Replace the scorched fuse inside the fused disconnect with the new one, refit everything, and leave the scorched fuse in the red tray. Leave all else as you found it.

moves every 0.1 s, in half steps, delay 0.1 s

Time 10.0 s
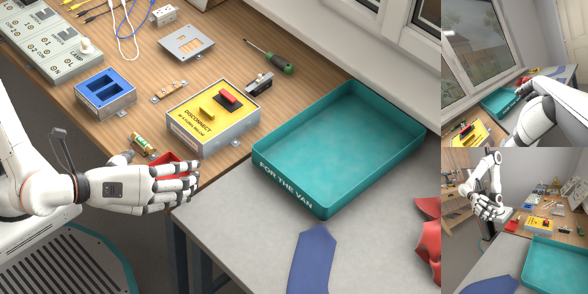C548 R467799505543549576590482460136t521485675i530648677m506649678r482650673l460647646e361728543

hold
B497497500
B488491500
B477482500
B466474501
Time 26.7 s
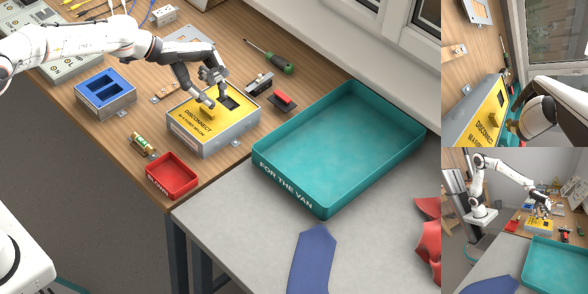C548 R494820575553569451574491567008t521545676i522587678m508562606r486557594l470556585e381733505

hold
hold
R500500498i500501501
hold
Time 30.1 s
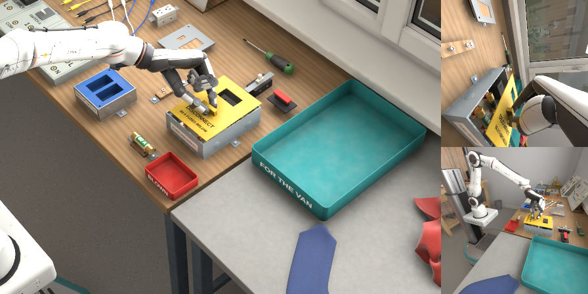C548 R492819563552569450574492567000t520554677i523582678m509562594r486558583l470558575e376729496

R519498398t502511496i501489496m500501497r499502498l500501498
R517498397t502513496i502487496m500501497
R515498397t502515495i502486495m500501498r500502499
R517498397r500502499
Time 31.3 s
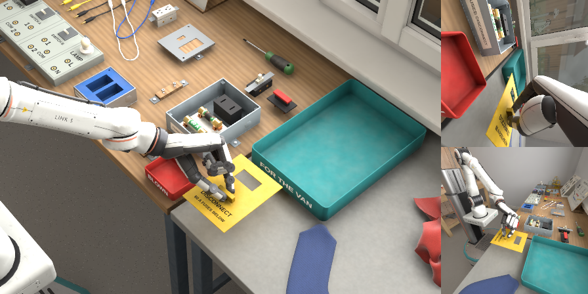C548 R502832506552570451574492567000t519554676i523581678m509564589r486561580l469559573e370727482

R498544501
R498530501
R498522501
R500512500
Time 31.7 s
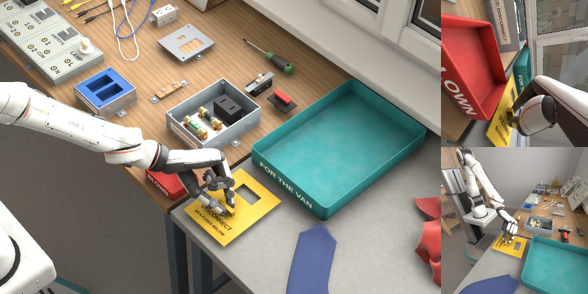C548 R502841506552569450574492566000t519554676i523581678m509564589r486561580l469559573e375727484

hold
R498500500
hold
Rt502510497i502491497
R502500499t500502499i500498499
Rt500499500i500501500
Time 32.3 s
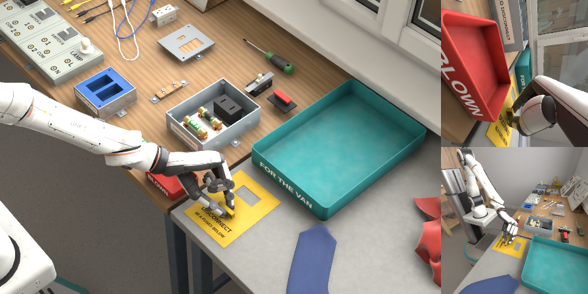C548 R502842506552569450574492567000t519554676i523582678m509564589r486561580l469559573e376727484

R502498500t500499500
Rt501498500i500502500
Rt500498500i499502500
Rt500496500i499504500
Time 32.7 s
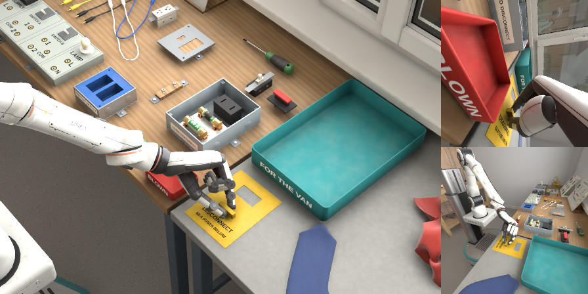C548 R503842506552569450574492567001t519551677i523583678m509564589r486561580l469559573e376728484

hold
Ri500501500
Ri500499500
hold
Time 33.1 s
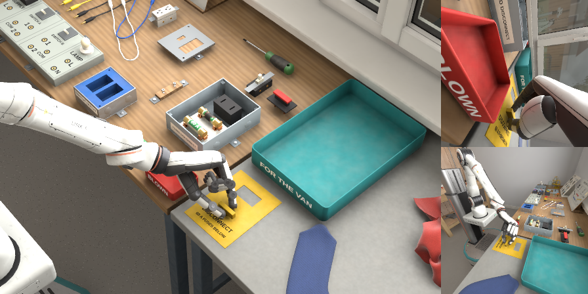C548 R503842506552569450574492567006t519548677i522586678m509564589r486561580l469559573e376728484

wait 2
R500482500
R500462502r501500500l499500500
R499440506t501498500m500501505r501498505l500498505
R497430514502500500500t502498500i500501500m500499506l500498504
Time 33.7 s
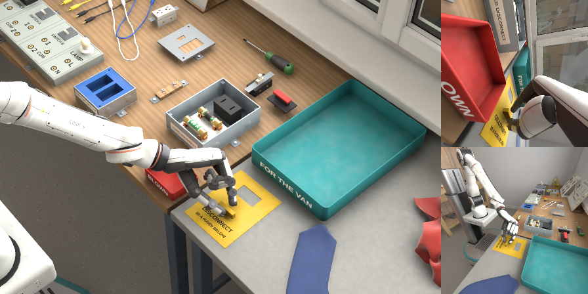C548 R503838506552569450574492567006t519548677i522586678m509563589r486561580l469559573e373727483

R496432532503500503500m500498511r499496506l502498508
R494444550504500507500m500500507r499498507
R492456568506500510500t501500500m499501506r499499506l501499506
R487472585510500511500m499500503r500501505
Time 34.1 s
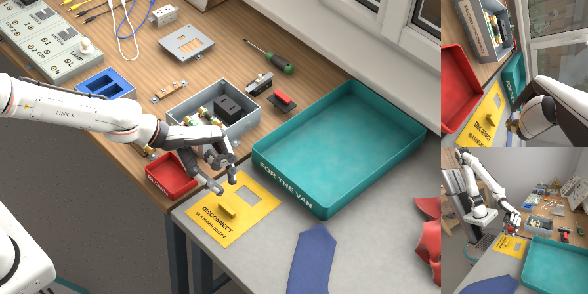C548 R502824515550572452574492566008t520546677i522587678m509562600r486557589l470556581e366726481

R486486600511498513500m500500503r500500503
R485494603509498513500m500500503r500500503l500500501
R485496603511500513500m500500503
R487498604511500513500
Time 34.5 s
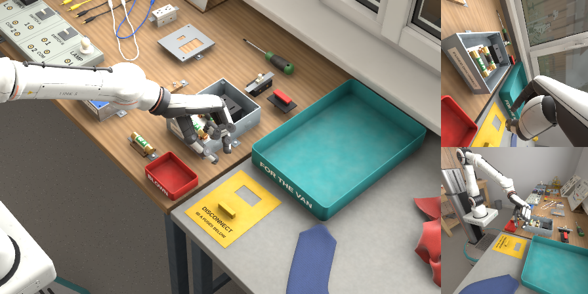C548 R499821534544579457574494567008t521546677i522587678m509562603r486557593l469556584e370727484

R487498604511498513500
R487498604511498513500m500500501
R487498602511498513500
R486506598511498513500
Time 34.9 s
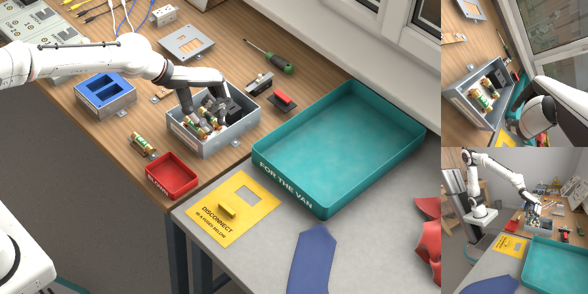C548 R495821560535586464575498566007t521546677i522587678m509562605r486557594l469556584e379730495

R489518580512498509500
R493528546507500506500
R498528516503500503500
R500516502
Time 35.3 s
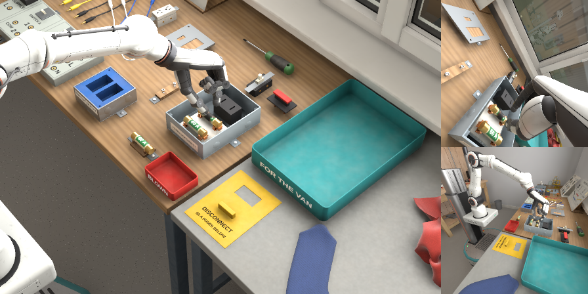C548 R493826575529590468575500566008t521546677i522587678m509562605r486557594l469556584e384732501

hold
R501498496502500499500
hold
hold
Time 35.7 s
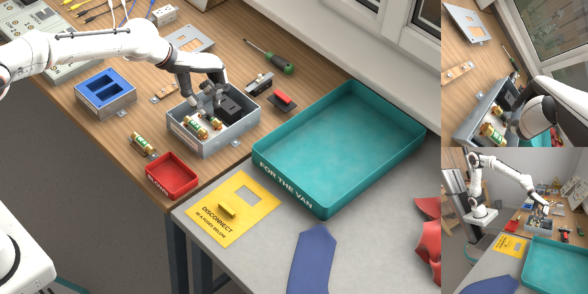C548 R493827576529591469575498567008t521546677i522587678m509562605r486557594l469556584e384732501

R499498498
hold
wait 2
R497516497
R496532499
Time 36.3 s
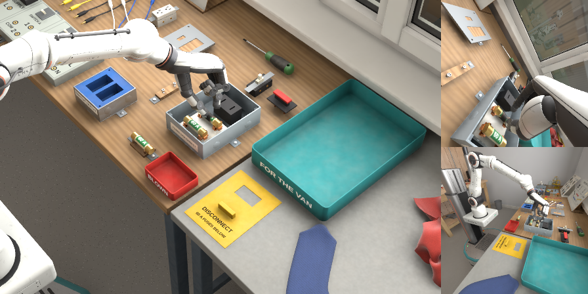C548 R493829575529591470575498567008t521546677i522587678m509562605r486557594l469556584e384732501

R498534500
R499524498
R499518498
R499516498
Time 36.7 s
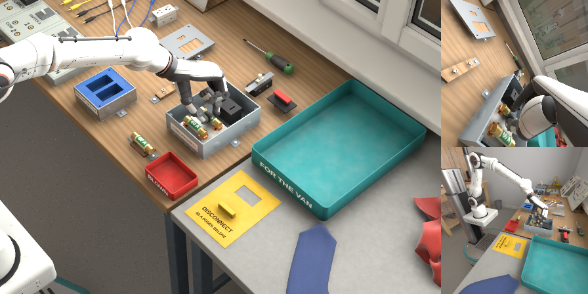C548 R492835575529591469575498567008t521546677i522587678m509562605r486557594l469556584e386733503

R500510500
hold
hold
R499504496t502501500
Ri500498500
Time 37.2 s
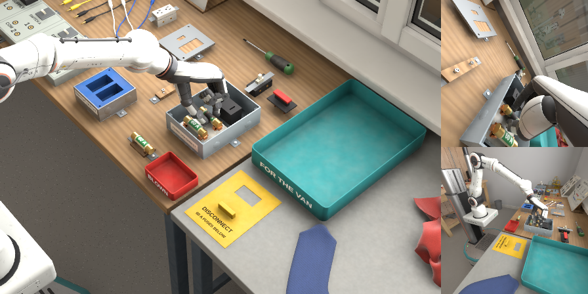C548 R492836576529591469575498567008t520545676i522587678m509562605r486557594l469556584e386733503

Rt502500500i500496500
Ri500496500
Ri500496500
Rt502507498i501493498r500500499l501500500
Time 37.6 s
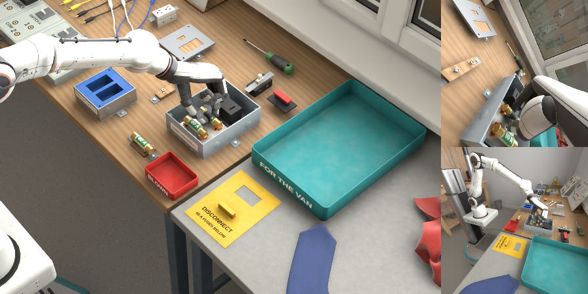C548 R492836576529591469575498567006t520545676i522583678m509562605r486557594l469556584e386733503

Rt504526492i504476491m500500496r500501496l501500497
Rt506542483i507461481r500500496
Rt507547479i509456476m500500495r500500496l501501496
Rt507547479i509455476m500500495r500500496l501501496
Rr500500496
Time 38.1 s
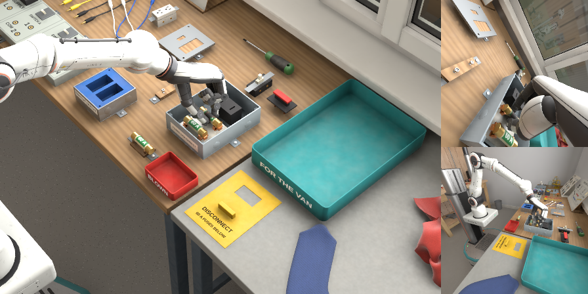C548 R493836575530591470575498567003t520548676i523583678m509562601r486557590l470556581e386733503

Rm500500496r500501496l500501497
Ri509454475m500500496r500501496l500501497
hold
R500502498m500500496r499501496l500501497
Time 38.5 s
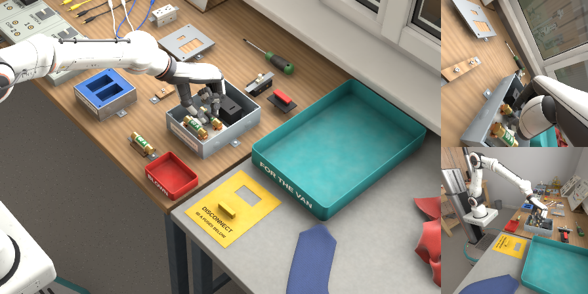C548 R492836575530591470575497567003t520548676i523583678m509563595r486558584l470558576e386733503

R500492498m500500496l500501497
R500480498
R500470500m500501497r500502498
R498460500
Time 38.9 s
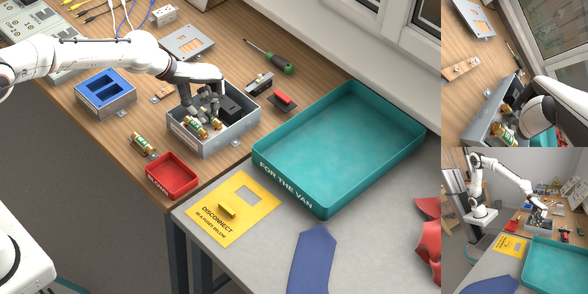C548 R493834575530591470575498567002t520549676i523582678m509563591r486559581l469559573e385733502

R496462493t507542481i508457478m500501498l500501499
R494456484500506502500t506536485i506463482m500501497r499502498l500501498
R482466463500514502500t506529489i505470487m500501496r499501497l500501497
R471482443500524500500t505525491i504474489m500501498r500502498l500501498
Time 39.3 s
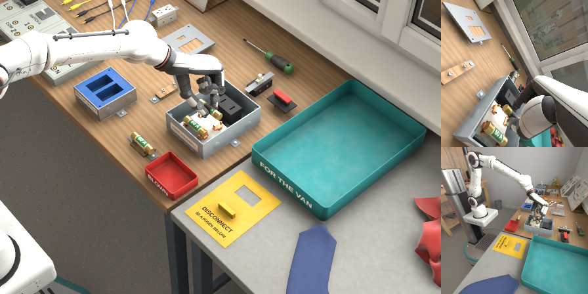C548 R491825573528591469577498564003t519549676i523582678m509565588r486561579l469560571e381731498

R463494425500530500500t506530489i506469487l501500500
R459496414498534501500t506535486i507465484m500499502r500501501l501499501
R456498409498536501500t507539483i508461480l501499502
R456500409498538501500t507543480i509457477
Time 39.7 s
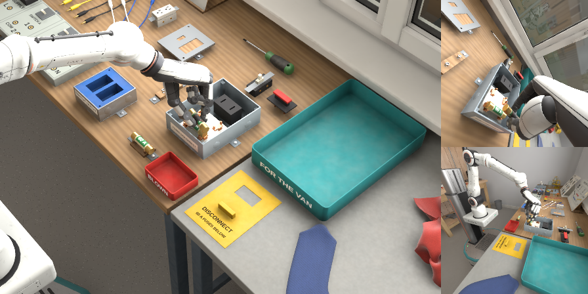C548 R483824556520591464589498546003t520549676i522582678m509565587r486562578l469560571e373728490

R456500411497536503500t508545479i509455476
R458502411495536503500
R462508421496532501500r500499500
R469516435498526501500
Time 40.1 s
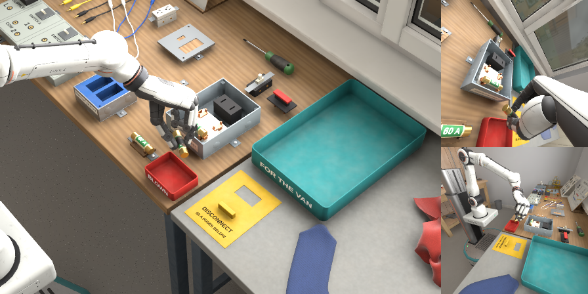C548 R474824539511591460597499524003t520549676i523582678m509564588r486562579l469560572e368727485

R481526458498518501500
R493532480
R498522493
R499506498498502501500t507539483i507460480r499501499
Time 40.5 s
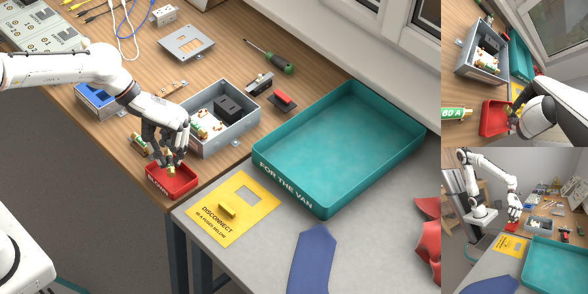C548 R469830530505591459599500510003t520549676i523582678m509564588r486561579l469560572e366726483

Rt507536485i507463482
Rt506530488i505469486m500501499l500500499
Rt505523492i504476490r500501498l500501499
Rt505520494i504479492r500500499
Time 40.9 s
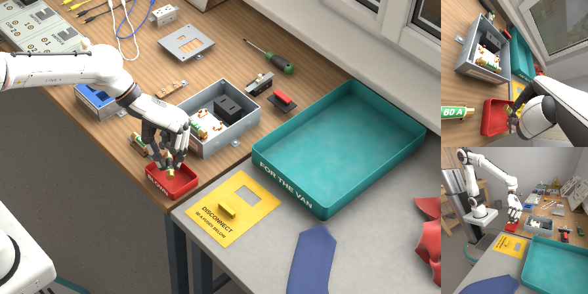C548 R469831530504591458600500509004t520549676i523582678m509565588r485562579l468560571e367726484

R500500498m500499501l501500500
R502500499t504521493r500500501l501499501
hold
hold
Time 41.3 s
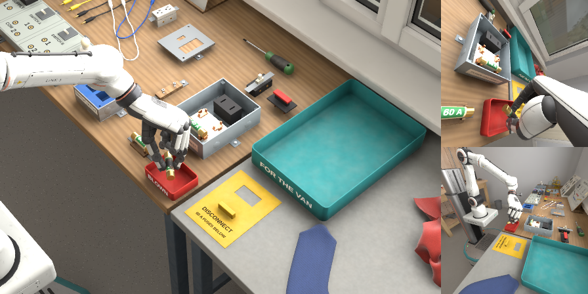C548 R469831530504591458600500509004t521548676i524582678m509564588r485562578l468560571e367726484

hold
R498516500500498500500
R498534501
R498538501t504524492i502477491
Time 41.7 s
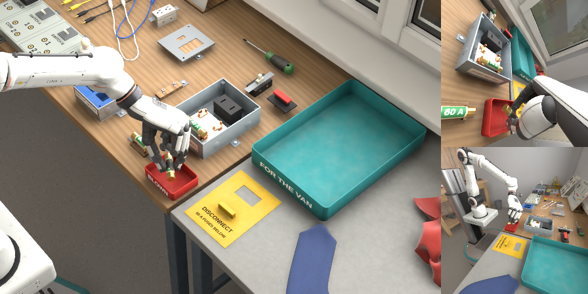C548 R469833530504591458599500510004t521548676i524582678m510564588r486562579l468560572e367727484

R498530500
R499528498i503477491
R500524498t504521493i503479492
R500512498
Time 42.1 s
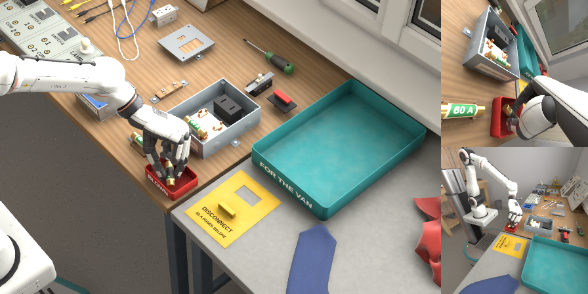C548 R469841530504590458599500510004t521548676i523582678m510564588r486562579l468560572e371727487

Rt504522493
Rt505527491i505475490
Rt505532488i505470487
Rt504526491i504476490
